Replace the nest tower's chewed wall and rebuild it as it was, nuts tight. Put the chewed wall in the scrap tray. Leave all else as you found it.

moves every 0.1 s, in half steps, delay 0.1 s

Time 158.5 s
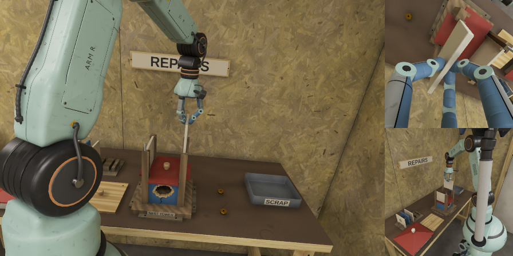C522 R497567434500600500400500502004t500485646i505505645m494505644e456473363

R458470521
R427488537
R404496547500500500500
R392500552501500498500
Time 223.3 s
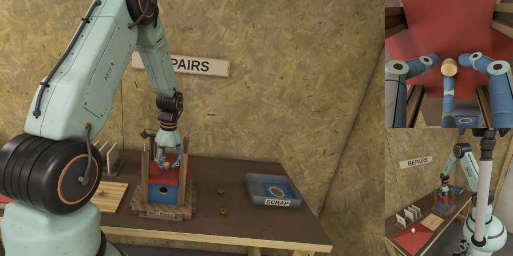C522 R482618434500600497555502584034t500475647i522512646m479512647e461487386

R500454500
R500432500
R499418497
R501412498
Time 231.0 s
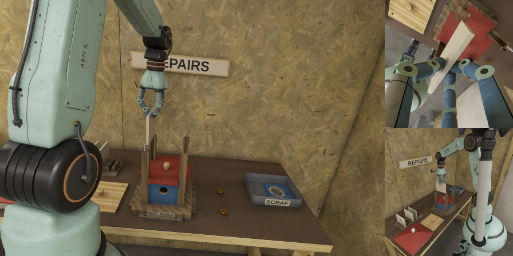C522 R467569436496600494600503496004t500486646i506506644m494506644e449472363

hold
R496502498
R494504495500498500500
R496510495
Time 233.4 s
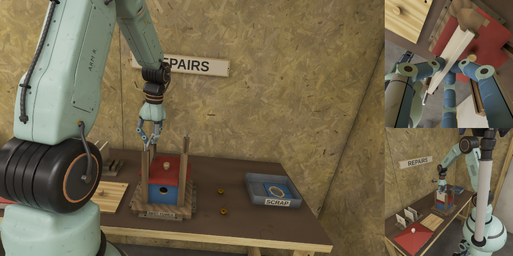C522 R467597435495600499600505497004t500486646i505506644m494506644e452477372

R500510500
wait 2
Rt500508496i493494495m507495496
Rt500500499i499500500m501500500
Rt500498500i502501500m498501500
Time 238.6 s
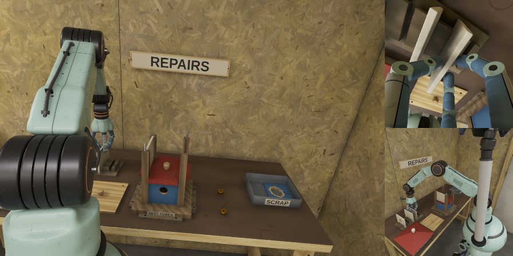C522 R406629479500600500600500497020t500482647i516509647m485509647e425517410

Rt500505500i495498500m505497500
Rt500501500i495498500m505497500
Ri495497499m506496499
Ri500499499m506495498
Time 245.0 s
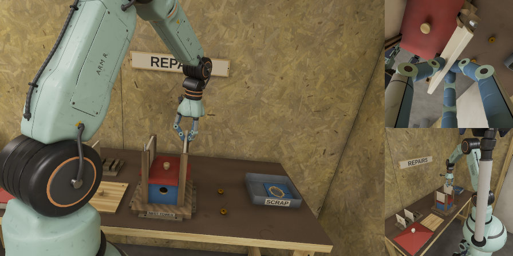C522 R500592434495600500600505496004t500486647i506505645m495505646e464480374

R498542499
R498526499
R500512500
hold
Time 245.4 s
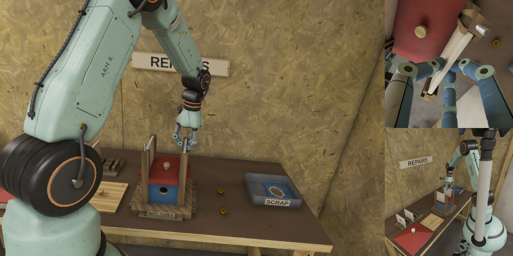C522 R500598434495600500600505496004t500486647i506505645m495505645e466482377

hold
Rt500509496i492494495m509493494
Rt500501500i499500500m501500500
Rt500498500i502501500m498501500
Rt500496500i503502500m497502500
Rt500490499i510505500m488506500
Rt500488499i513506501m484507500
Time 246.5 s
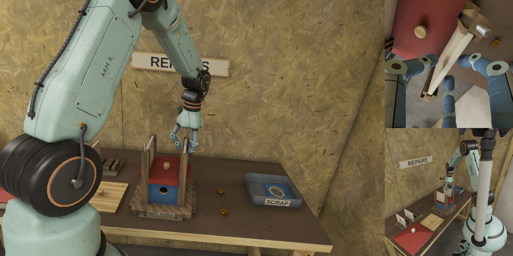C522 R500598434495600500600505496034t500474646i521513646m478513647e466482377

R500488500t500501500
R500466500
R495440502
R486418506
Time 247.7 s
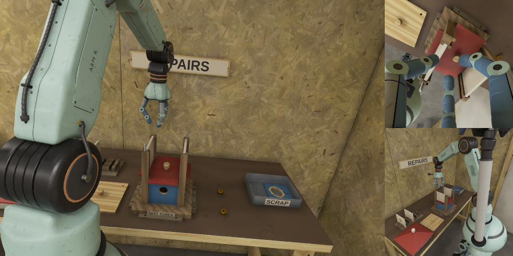C522 R463582450497600499600503496034t500475646i521513646m478513647e450478375

R395546547
R395552547501500498500
R398554546
R396556545
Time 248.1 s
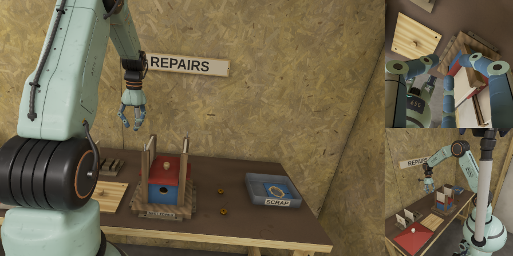C522 R440593460499600499600501496034t500475646i521513646m478513647e443485386

R398558544
R401558544502500501500
R401560544
R403562545501500498500
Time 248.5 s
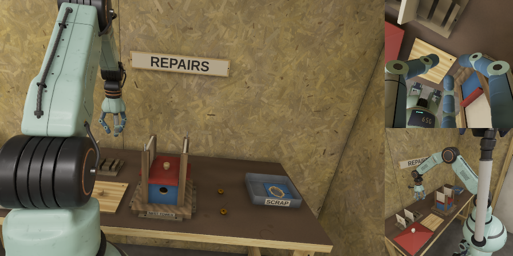C522 R415607471499600500600501496034t500475646i521513646m478513647e433496398

R404564543
R407564542
R426558534
R455546522
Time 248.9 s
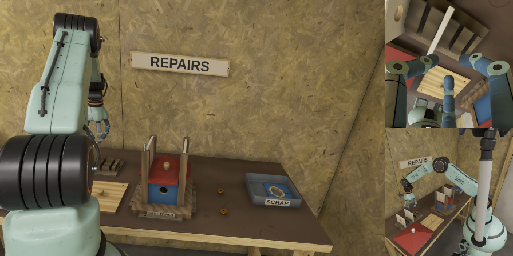C522 R398619478500600499600500496034t500475646i521513646m478513647e422512407

R479528510
R494514504
R499502502
hold
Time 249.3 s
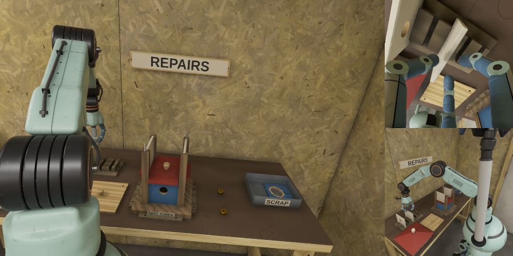C522 R395623479500600500600500496034t500475646i521513646m478513647e420516409

hold
R501512498500498500500
R502526496503496499500
R501532498
R498530499500500500500
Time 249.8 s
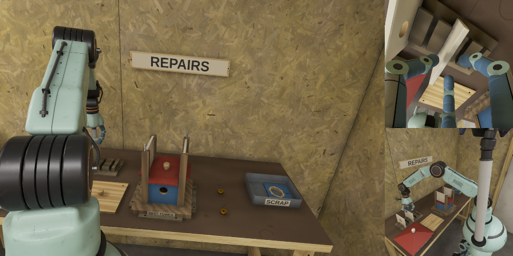C522 R395627479500600501600500498034t500475646i521513646m478513647e420518410

R499518502
R500506500
hold
hold
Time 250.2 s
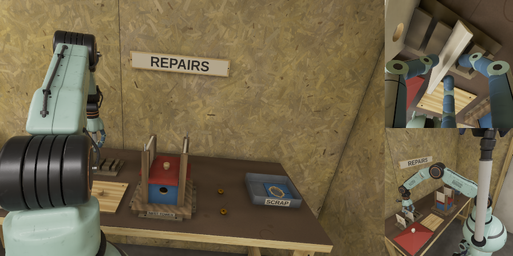C522 R395630479500600501600500497034t500475646i521513646m478513647e420519410

Rt500504500i497497500m505497499
Rm505497499
Rt500504500i497498500m504497500
Rt500504500i496498500m504498500
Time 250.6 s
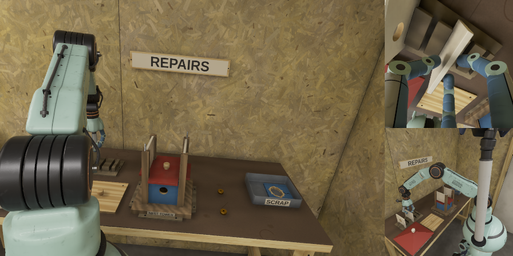C522 R395630479500600501600500497025t500479646i518510646m482510646e420519410

Rt500504500m504498500
Rt500504500i496498500m504498500
Rt500504500i496498500m504498500
Rt500504500i496498500m504498500
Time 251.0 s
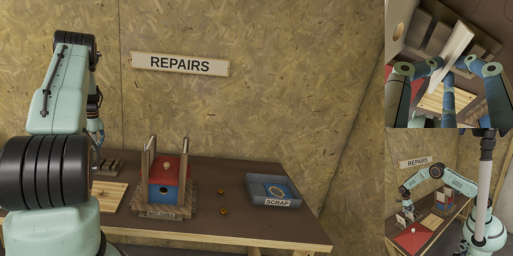C522 R395630479500600501600500497016t500484646i514508646m486508647e420519410

Rt500504500i496498500m504497500
Rt500499500i496497500m500499500
Ri496497500m499500500
Ri495497500
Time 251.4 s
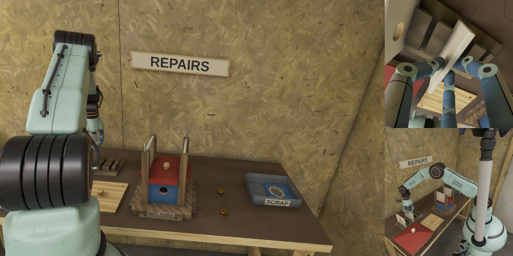C522 R395630479500600501600500497013t500484647i511507647m488507647e420519410

Ri495496500
Ri495496500
Rt500503498i496497497m504498498
Rt500510496i489493492m512493494
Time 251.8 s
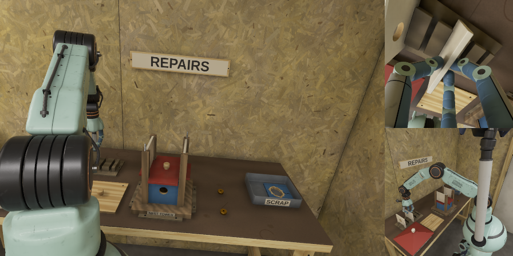C522 R395630479500600501600500497010t500483647i506505648m488507647e420519410

Rt500516493i483489487m518489489
Rt500517492i483488487m517490488
R500496500m516490489
R500476500i484487487
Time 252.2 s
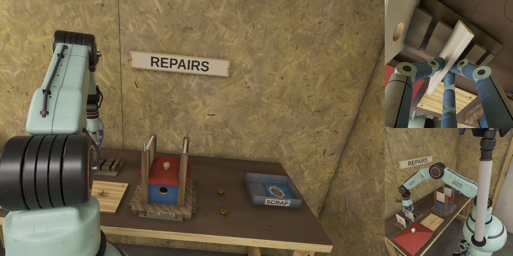C522 R395629479500600501600500497004t500485646i504505646m493505644e420519410

R500450500
R503420499500508500500
R509396496500520500500
R522382493499534502500
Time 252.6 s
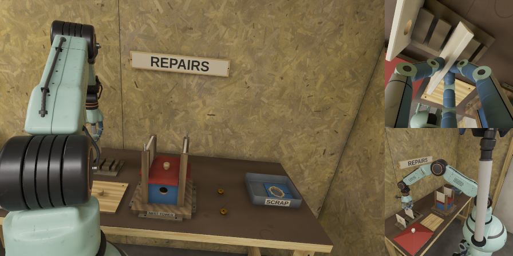C522 R396613479500600501600500490004t500485646i504505646m493505644e422510406

R533382488499544502500
R549388483499548502500
R565396479499550502500
R578408475499548502500
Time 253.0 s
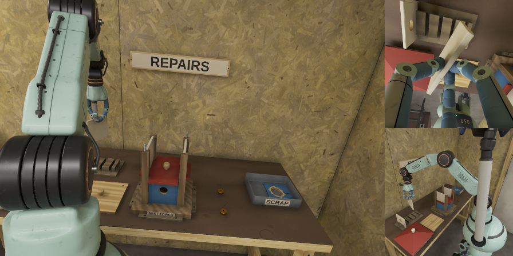C522 R406589475498600501590502456004t500485646i504505646m493505644e429495396

R590418470499550502500
R599432465499550502500t500516491i485487488
R605442466499548502500
R610450465496548503500
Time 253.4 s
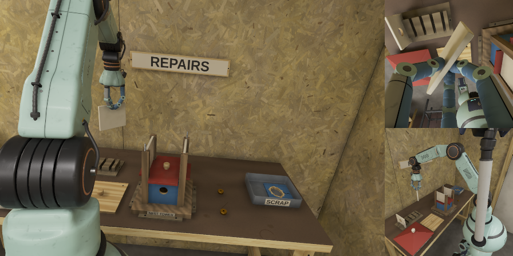C522 R428573468497600502567504426004t500485646i504505646m493505644e439484384

R611460463496548503500
R614466462497548501500
R615472460497548501500
R617478461497548501500
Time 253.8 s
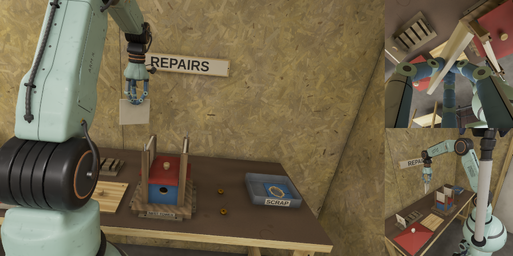C522 R456564459495600502531503405004t500485646i504505646m493505644e448478375

R619482460499548502500
R617488461497546501500
R609494464497540501500
R578508475497524501500
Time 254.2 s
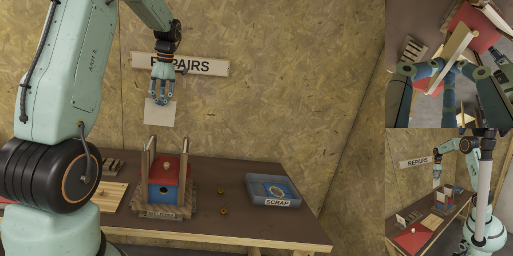C522 R478562452494600503501503400004t500485646i504505646m493505644e454476371

R547520484498510499500
R519530494t500517491i486487489
R504532500
R500522500
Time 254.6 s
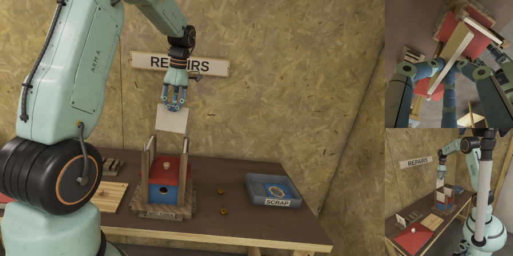C522 R485568449494600502496502400004t500485646i504505646m493505644e457477372

hold
hold
hold
R496502503
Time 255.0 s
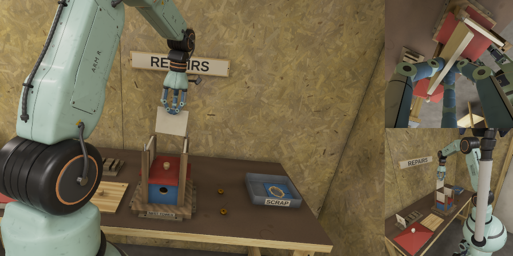C522 R485569449494600502497502400004t500485646i504505646m493505644e457477372

R495504504
R496508503
R499510502
R500512500
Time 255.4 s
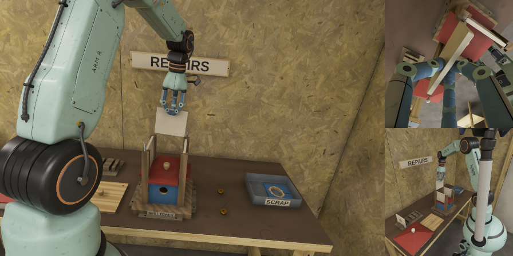C522 R484570450494600502497502400004t500485646i504505646m493505644e457478373

R500512500
R503508499
R504504500i487487490
R504504500
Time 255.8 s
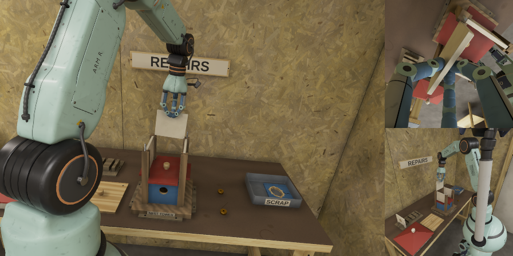C522 R484572450494600502497502400004t500485646i504505646m493505644e457478373

R502508501t500516492i483488486
R500510500
R498510499
hold
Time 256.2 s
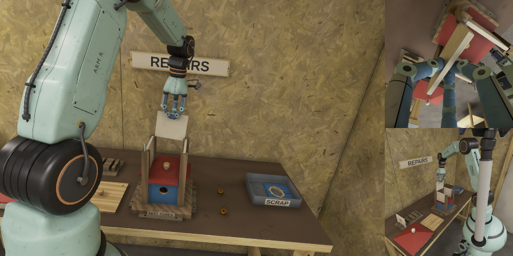C522 R485574450494600502497502400004t500485646i504505645m493505644e458479374

hold
hold
R494514499501498494500
R489530499503498490500
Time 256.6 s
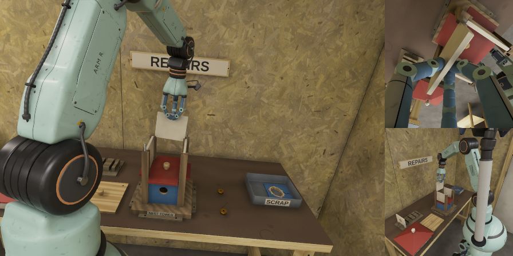C522 R484576450496600502497502400004t500485646i504505645m493505644e457478374

R489536499502500492500
R494538499501502494500
R497550501
R499558502
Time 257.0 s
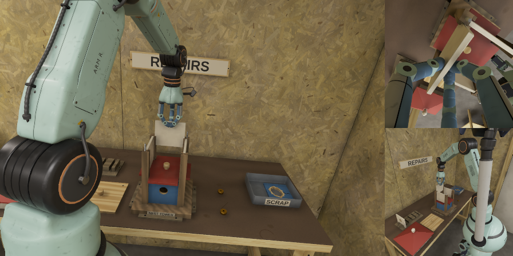C522 R483587450501600503497503400004t500485646i504505645m493505644e456480376

R500560500
R500556500
R500542500
R500524500
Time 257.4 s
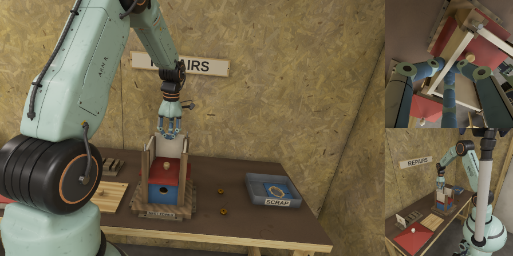C522 R483597450501600503497503400004t500485646i504505645m493505644e458483381

R500510500
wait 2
Rt500508496i491494494m508495495
Rt500501500i499500500m501500500
Rt500498500i502501500m498501500
Rt500496500i503502500m497502500
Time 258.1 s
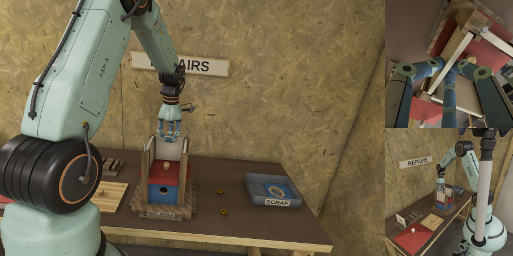C522 R483598450501600504497504400007t500484647i505506646m492506645e458483382

R500502500t500490499i513506500m491505500
Rt500489500i517507500m489505501
Rt500495500i514505500m490504501
Ri507502500m494503501
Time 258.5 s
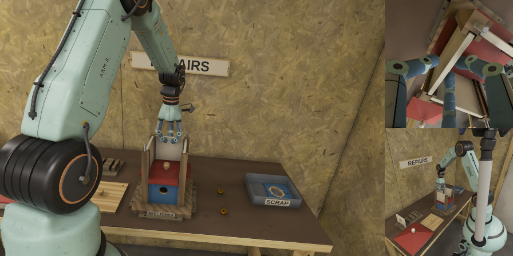C522 R483598450501600503497503400031t500473646i520512646m482511645e458483382

R500488500i502501501m497501501
R500468500i500500501m498501501
R487456503500496500500
R464456509500492500500
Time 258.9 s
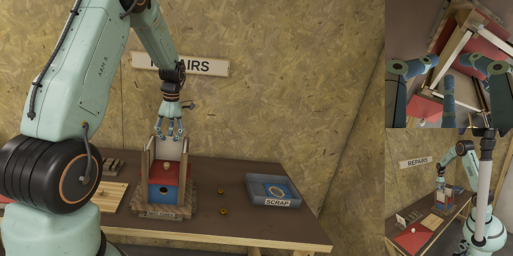C522 R482592450501600504498504400034t500475646i522513647m479512646e457481379

R434464518498484499500
R407474528498470499500
R389484533498458499500
R383490534498454499500
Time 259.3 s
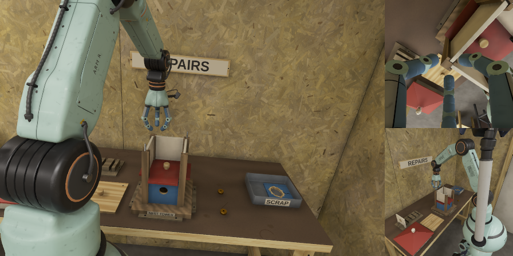C522 R459586456501600503524502403034t500475646i521512647m479513647e450480379

R384498533500456500500
R382502534499456502500
R383504534499456502500
R383506534499454502500
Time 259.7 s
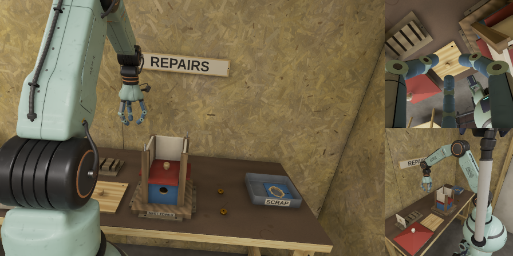C522 R437586462501600502551501414034t500475646i521512647m479513647e441484384

R382510534499454502500
R384514533500456500500
R384520533500456500500
R386526534499454502500
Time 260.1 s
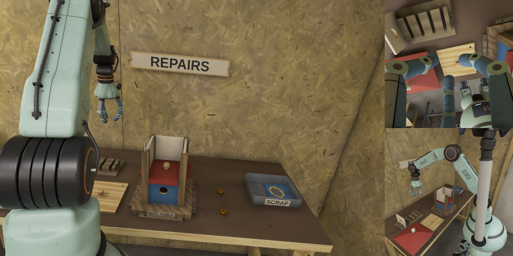C522 R411589470501600501578500437034t500475646i521512647m479513647e431491392

R389534533499454502500
R391542532499456502500
R398554528499456502500
R408568527499456502500
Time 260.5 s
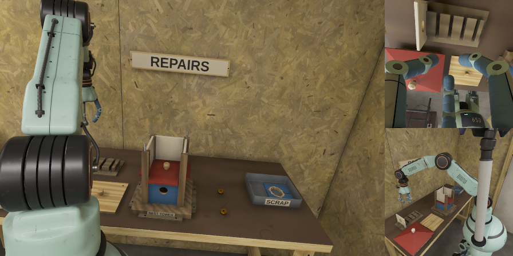C522 R384600477500600500596500471034t500475646i521512647m479513647e418505401

R423582523502458501500
R443596518502462501500
R468588510501472503500
R487566504501486503500
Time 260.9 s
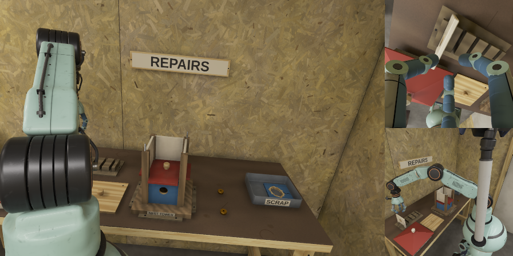C522 R373617480500600500600500495034t500475646i521512647m479513647e410522408

R497542501
hold
hold
R500500500
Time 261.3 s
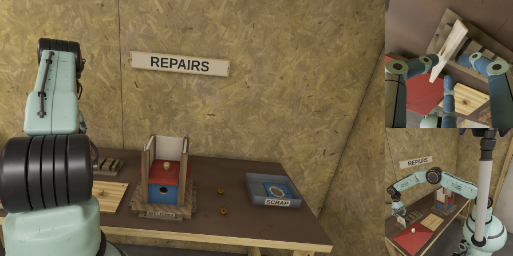C522 R373623480499600500600501497034t500475646i521512647m479513647e409525409

hold
R500508500
R499520497
R500528496501502498500
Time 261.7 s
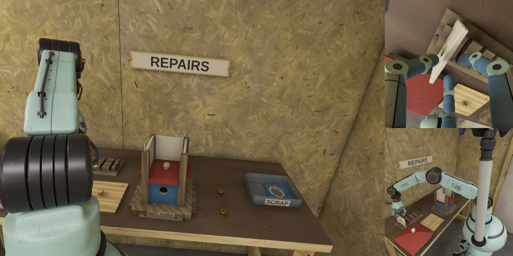C522 R373626480500600500600500496034t500475646i521512647m479513647e409525409

R499532497
R500524500
R500512500
hold
